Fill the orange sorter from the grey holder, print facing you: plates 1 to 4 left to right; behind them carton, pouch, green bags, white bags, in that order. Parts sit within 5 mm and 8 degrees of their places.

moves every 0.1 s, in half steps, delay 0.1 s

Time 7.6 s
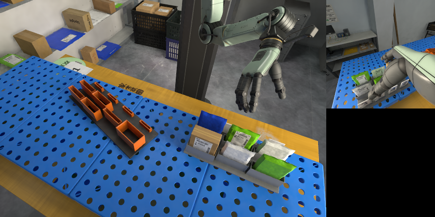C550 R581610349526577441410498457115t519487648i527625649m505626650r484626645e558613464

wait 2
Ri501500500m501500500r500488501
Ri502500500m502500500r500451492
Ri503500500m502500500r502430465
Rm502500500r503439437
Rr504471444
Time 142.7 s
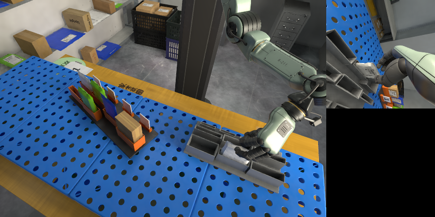C550 R566640325448582526456500410024t519535649i531578649m508578650r487548580e573585419

R500526500t500501500i500500501m500499500r500501500
R500514500t500504500i500497500m500496500
Ri500496500r500500501
Rt500503500i500495500m500495500
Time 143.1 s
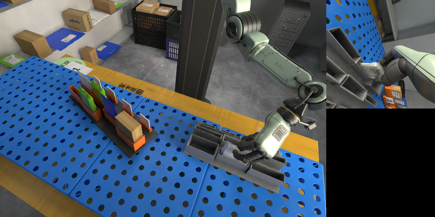C550 R566645325449582525456500410019t520538648i531577650m508575650r487549580e573585419

R500500500t500504500i500496500m500495500
Ri500495500m500495500
Rt500499500i500495500m499500500
Ri500497500m500501500
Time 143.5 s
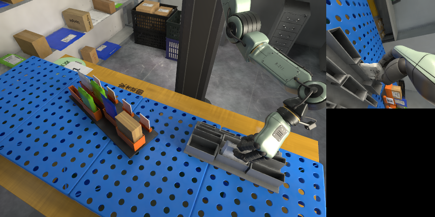C550 R566645325449582525457500410012t520540649i531571650m509571650r487548580e573585419

Rt501511497i499497498m500495498r500500498
Rt502522493i499493497m500490496r500500496
Rt503527490i498490496m499488495
R500494500i498489496r500500496
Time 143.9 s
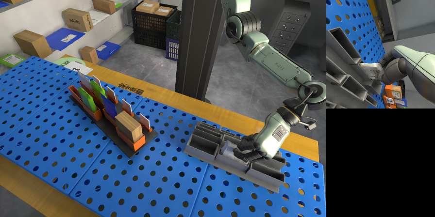C550 R566645325449582525456500410009t520542648i531570650m509570650r487548577e573585419

R500486500t502524491r500500497
R500470500i498488496m499488495r500500497
R500454500r500500497
R500444500
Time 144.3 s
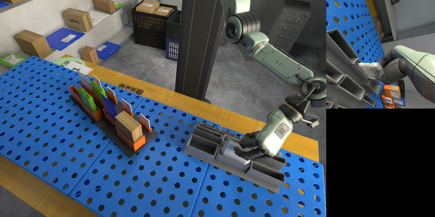C550 R566641325449582525457500410008t520543648i531571650m508570650r487548573e573586419

R498442501t502523491r500501497
R492436506501502502500
R481432511m499488494r500501497
R451436523501504502500
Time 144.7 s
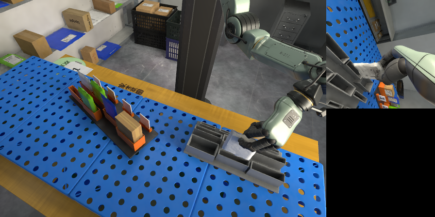C550 R565627326449582525456500410008t520543648i531570650m508570650r487549570e572586420

R420444539502506503500r500501498
R399454550503506505500
R388464555503508505500
R383472559505508504500r499502499
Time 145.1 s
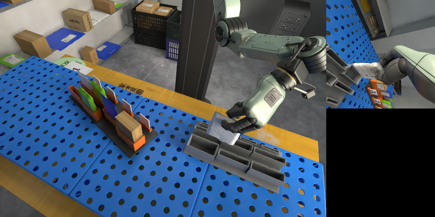C550 R547615335448581527453500412008t520543648i531570650m508570650r487550568e565593425

R383474559506508506500
R383478559504508507500
R382480557504508507500
R381480560504508507500
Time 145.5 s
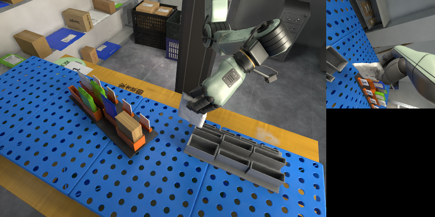C550 R522610349448579532449501414008t520543648i531570650m508570650r486552567e555600433

R381482560503508505500
R383484559503508505500
R384484556504508507500
R382482557504506507500
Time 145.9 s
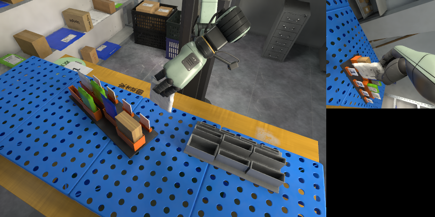C550 R496606362448577537444501417008t520543648i531570650m508570650r486552567e545605440

R383484559503506505500
R382484557503506505500
R382484557503508505500
R382486557503506505500
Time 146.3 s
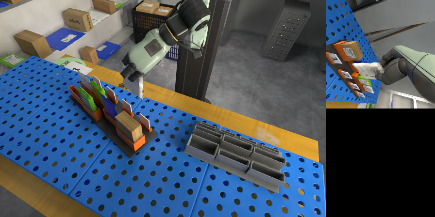C550 R470602376447574541440502420008t520543648i531570650m508570650r486552567e535607445

R383486559504506507500
R383488559503506505500
R382490557503506505500
R381494555502506506500
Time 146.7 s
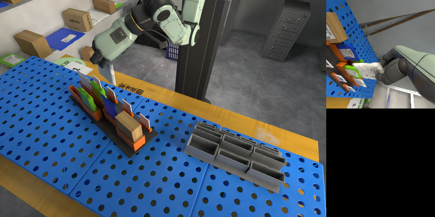C550 R445599389448572546436502423008t520543648i531570650m508570650r486552567e526607448

R380496554501506504500
R381504553
R382514550498504501500
R391536542495504496500
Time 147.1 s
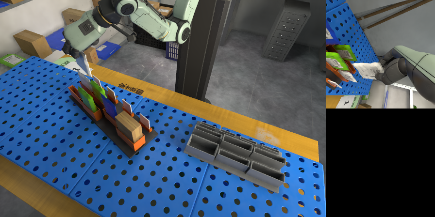C550 R419600402448571549433502426008t520543648i531570650m508570650r486552567e515605451

R405554530490504492500
R430572513486502490500
R454580499483500489500
R477574494486500490500
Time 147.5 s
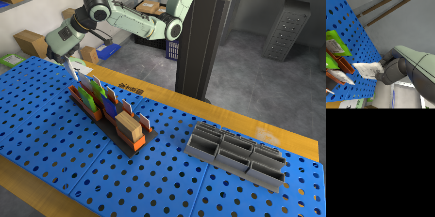C550 R400613408455577545431501428008t520543648i531570650m508570650r486552567e506602454

R493560490490500492500
R502544492
R502530496497498499500
R501516497
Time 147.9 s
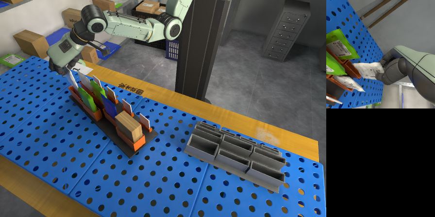C550 R399625407459582540430501428008t520543648i531570650m508570650r486552567e505603457

hold
R502502499
Rt501522492i498488495
hold
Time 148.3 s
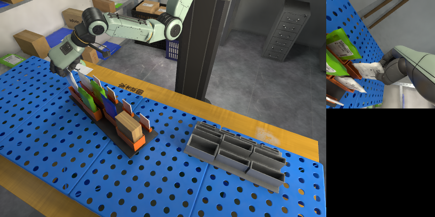C550 R399627406459582540431500428008t520543648i531570650m508570650r486552567e506603457

R500500500
hold
R500504500498498501500
R502508499498496501500
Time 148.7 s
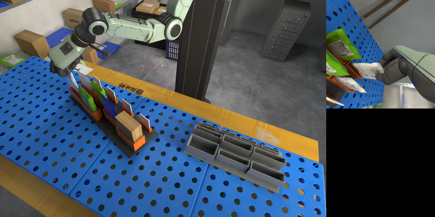C550 R399627406458582539431500427008t520543648i531570649m508570650r486552567e506604457

R503508498500494500500
R502508499500494500500
R500508500498496501500
R500510500
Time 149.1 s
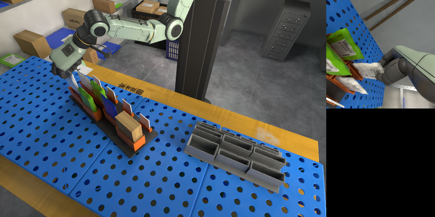C550 R399629406457582537434499425008t520543648i531570649m508570650r486552567e507604458

R500508500
R500508500
R500510500
R500510500
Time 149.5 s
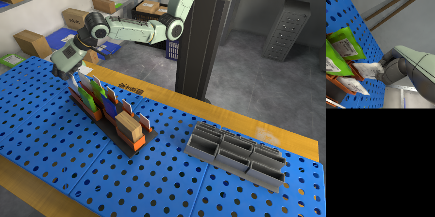C550 R399631406456582537434499425008t520543648i531570649m508570650r486552567e507605459

R500508500
R503508501
hold
hold
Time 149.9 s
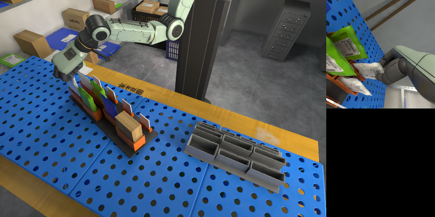C550 R399633406456582537434499425008t519543648i531570649m508570649r486552567e508605459

hold
R500506500
R500514500
R500528500
R500538500503500501500
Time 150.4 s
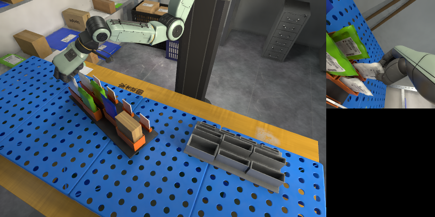C550 R399635406456582537434499425008t519543648i531570649m508570649r486552567e509605460

R500540500
R501536497500498500500
R502524499
R501510502t501517494i499491497m499490495
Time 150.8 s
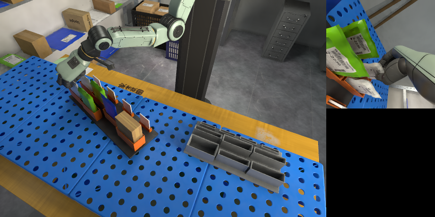C550 R399643406456582537435500424008t520543648i531570649m508570649r486552567e509606460

Rt500506498i500497499m500497498
R500502500t500499500i500501500m500501500
hold
Rt500499500i500501500m500501500
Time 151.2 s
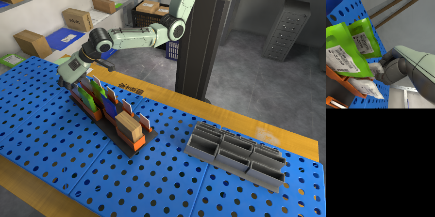C550 R399644406456582537435499424010t520541648i531571650m508571649r486552567e510606460

Ri500501500m500501500
R500500500t500498500i500503500m500503500
Rt500494500i500506500m500506500r500498503
Rr500499506
Ri500503500r500499506
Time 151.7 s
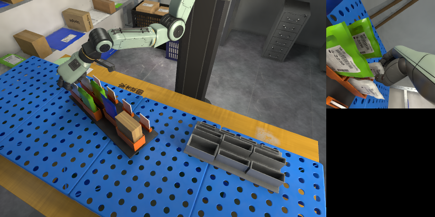C550 R399644406456582537435499424020t519537648i531576650m508576650r486551569e510606460

Rt500499500r501499507
Rr501499506
Rr501498505
Rr500499503
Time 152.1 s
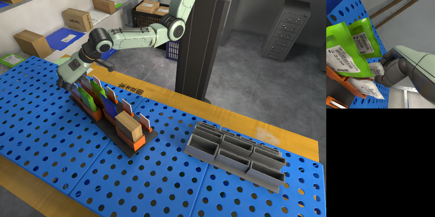C550 R399644406456582537435499424024t519535648i531578650m508578650r487549578e509606460

Rr500499502
hold
R500494500
R500488500
R500470500
R501452502t500499500m500501500
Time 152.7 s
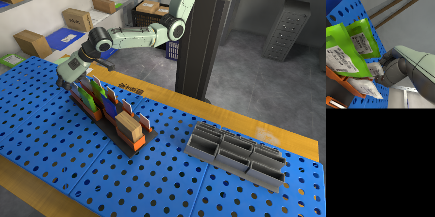C550 R399643406456582537435499424024t519535648i531578650m508578650r487548580e509606460

R507438507
R518432519t500497500i500502500m500502500
R539438541t500494500i500506500m500505500
R559450564499502498500t500498500i500502500m500502500
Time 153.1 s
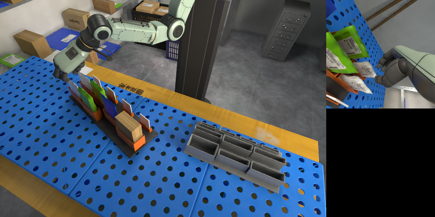C550 R401631408456582537435499424026t519534648i531578650m508579650r487548580e509606461

R573466581498502497500t500496500i500504500m500504500
R580476588499500496500t500499500m500502500
R582486590499500496500t500495500i500505500m500505500
R579490587499502496500t500492500i500507500m500508500
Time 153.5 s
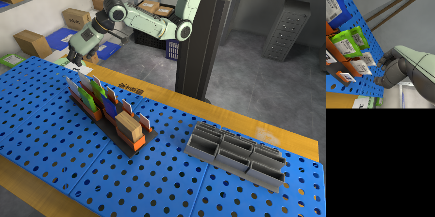C550 R416622423456583535435498424035t519529648i531583650m508583650r487548580e521612471

R568494577t500490500i500510500m500510500
R557496563502502496500t500491500i500509500m500509500
R545498549
R533500535501500497500
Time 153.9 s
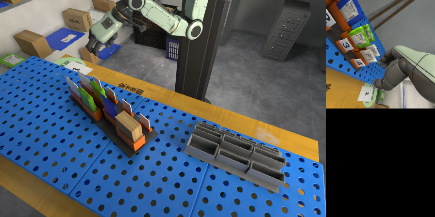C550 R431620440458584534435498424054t519520648i531593650m508593650r487548580e535616481

R519500521
R509500511501502497500
hold
hold
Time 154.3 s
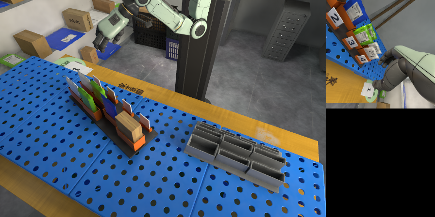C550 R436619445459585534435499424059t519517648i531595650m508596650r487548580e540616484

hold
hold
hold
hold
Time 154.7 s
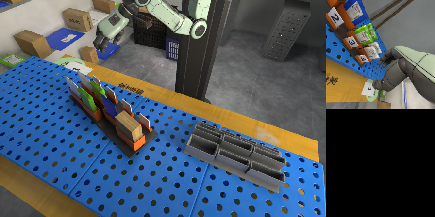C550 R437620445460585534435499424059t519517648i531595650m508596650r487548580e540616484

hold
hold
hold
hold
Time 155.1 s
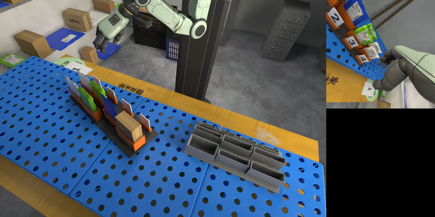C550 R437620445460585534435499424059t519517648i531595650m508596650r487548580e540616484

hold
hold
hold
hold
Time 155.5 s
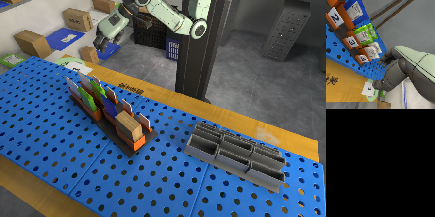C550 R437620445460585534435499424059t519517648i531595650m508596650r487548580e540616484

done
